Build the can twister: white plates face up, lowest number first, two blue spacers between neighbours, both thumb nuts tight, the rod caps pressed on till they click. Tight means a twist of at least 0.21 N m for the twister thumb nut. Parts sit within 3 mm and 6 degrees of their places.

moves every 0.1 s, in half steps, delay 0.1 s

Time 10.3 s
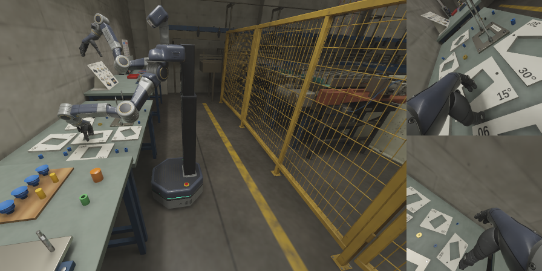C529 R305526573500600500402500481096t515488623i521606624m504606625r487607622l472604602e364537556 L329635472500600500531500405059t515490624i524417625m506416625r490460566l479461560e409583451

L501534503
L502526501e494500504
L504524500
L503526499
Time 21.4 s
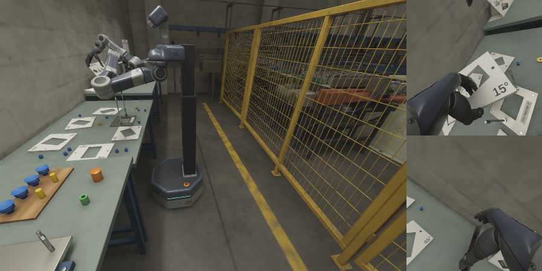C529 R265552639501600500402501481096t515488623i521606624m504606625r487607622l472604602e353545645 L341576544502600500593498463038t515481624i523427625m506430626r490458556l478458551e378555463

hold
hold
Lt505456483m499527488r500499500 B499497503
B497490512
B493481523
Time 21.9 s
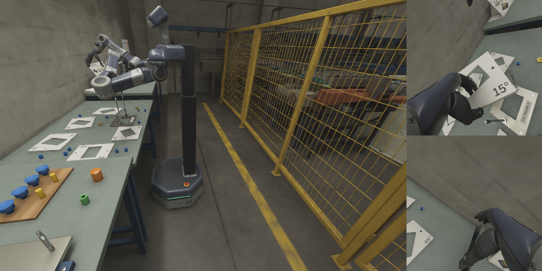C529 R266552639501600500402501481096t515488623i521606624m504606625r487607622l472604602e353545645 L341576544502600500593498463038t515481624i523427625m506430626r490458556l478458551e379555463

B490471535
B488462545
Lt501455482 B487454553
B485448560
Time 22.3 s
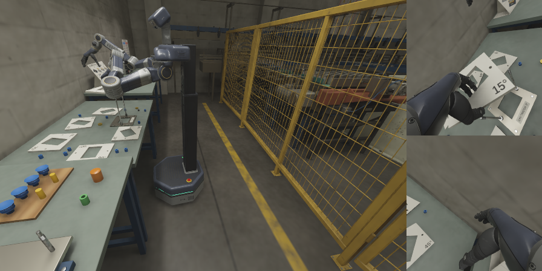C529 R261551633500600500404500472096t515488623i521606624m504606625r487607622l472604602e347545648 L344576545502600501596498471037t518482624i523427625m502432625r490457556l478458551e390555469

R499500502 Lt500456483 B484443567
B483440571
Lt499456483 B483439572
B483439572
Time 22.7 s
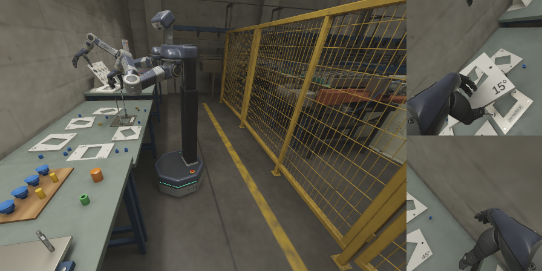C529 R250552619501600500412501452096t515488623i521606624m504606625r487607622l472604602e332545651 L351576551502600501600498493037t518482624i523427625m502432625r490457556l478458551e411555485

B483441570
B484444566
Lt500456483m503526487 B485449561
B487455554
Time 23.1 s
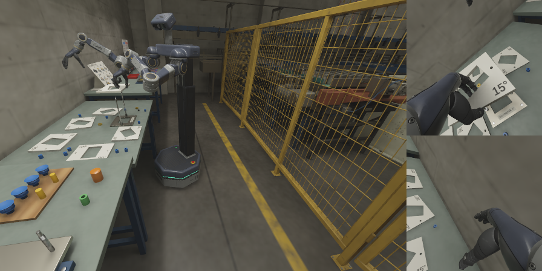C529 R244552605501600500423501436096t515488623i521606624m504606625r487607622l472604602e317545651 L355576557502600501599498512037t516482624i523427625m502432626r490457556l478458551e429555506

B489463544
Lt500456483m507526486 B491471534
B493480524
Lt499456483m503526487 B496490512
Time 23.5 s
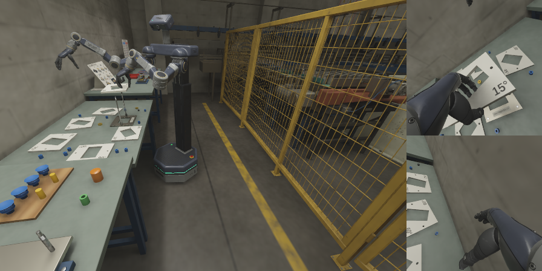C529 R241552591501600500435501424096t515488623i521606624m504606625r487607622l472604602e306545649 L358576562502600501596498528037t516481624i523427625m502432626r490457556l478458551e438555521

Lt502455483i497517495m494525489
Lt510455483
Lt516456484m492527488
Lt518456484m494528487
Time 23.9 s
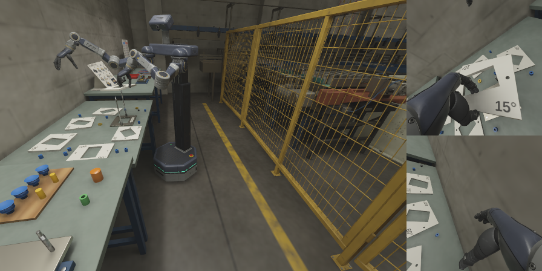C529 R241552589500600500436501423096t515488623i521606624m504606625r487607622l472604602e305545649 L359576563502600501595498530035t503480623i524432625m511429626r490457556l478458551e440555524

L500496504
hold
hold
hold
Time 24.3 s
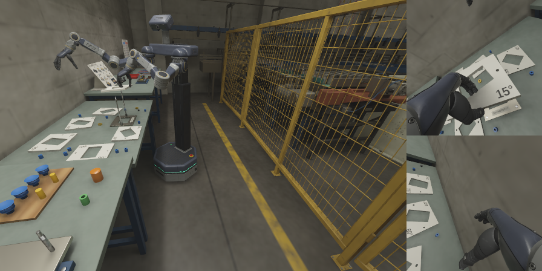C529 R241552589500600500436501423096t515488623i521606624m504606625r487607622l472604602e305545649 L359576563502600501595498530037t517482624i522429625m506431626r490457556l478458551e439555524

L505500498t502455482i500519494m499526487
L508508493497500505500
L511516490496500509500
L509522491t500455482m505525487
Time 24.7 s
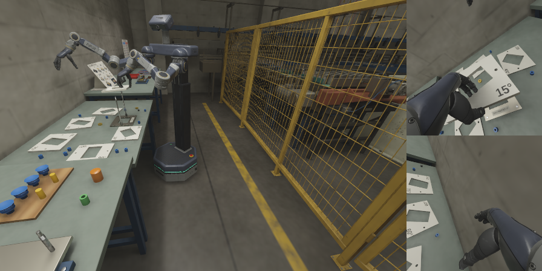C529 R241552589500600500436501423096t515488623i521606624m504606625r487607622l472604602e305545649 L359576563501600501595498530036t519482624i522429625m501432625r490457556l478458551e440556524

L505522498
R504498502 L504516500t497455482
L502506501t497454482m497524488
L502502501
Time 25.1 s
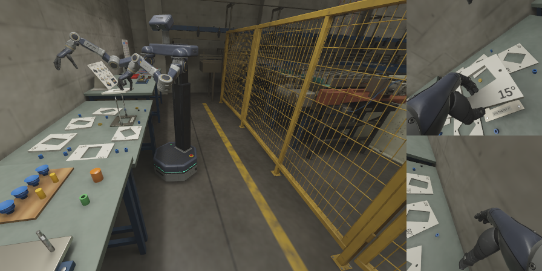C529 R241552589500600500436501423096t515488623i521606624m504606625r487607622l472604602e305545649 L360581561498600500595501530037t519482624i524430625m509432625r490457556l478458551e444560524

L504502502
L504502500t504455482m501527486
hold
hold
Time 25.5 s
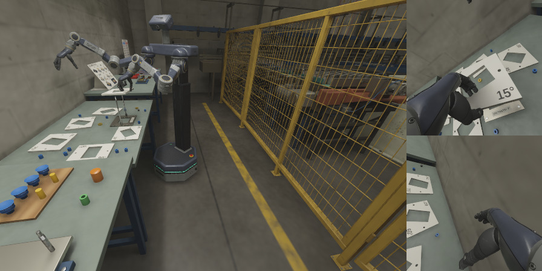C529 R241552589500600500436500423096t515488623i521606624m504606625r487607622l472604602e305545649 L360583561498600500595502530036t514482624i522430625m501431626r490457556l478458551e444561524

Lt503456483m507527486
hold
Lt501455482m505526486
hold
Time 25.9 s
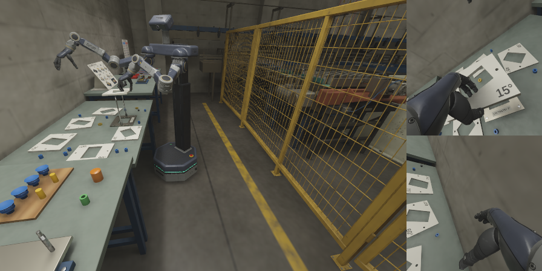C529 R241552589500600500436501423096t515488623i521606624m504606625r487607622l472604602e305545649 L360583561498600500595502530036t516482624i523429625m502432625r490457556l478458551e444561524

Lm500526487
L504498500m496525488
L506498501
Lt508456483i497516495m496526487
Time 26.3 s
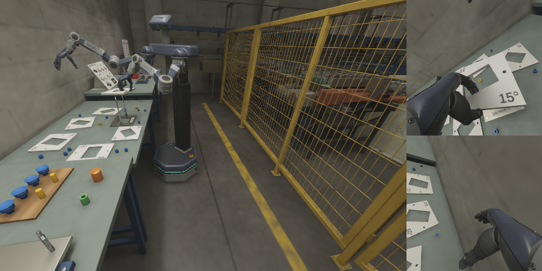C529 R241552589500600500436501423096t515488623i521606624m504606625r487607622l472604602e305545649 L360583561498600500595502530036t512482624i524431625m511431625r490457556l478458551e444561524

Lt509456483m501528486
hold
Lt508456483m497527487
L499498511m503527486
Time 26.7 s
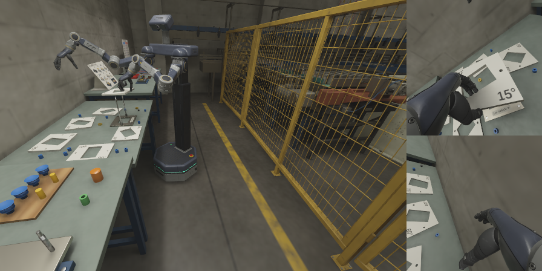C529 R241552589500600500436501423096t515488623i521606624m504606625r487607622l472604602e305545649 L360583561498600500595502530036t512481624i522430625m505431626r490457556l478458551e445561524

L495498531
L491498547
L490498550t501455482e458488509
L493498539
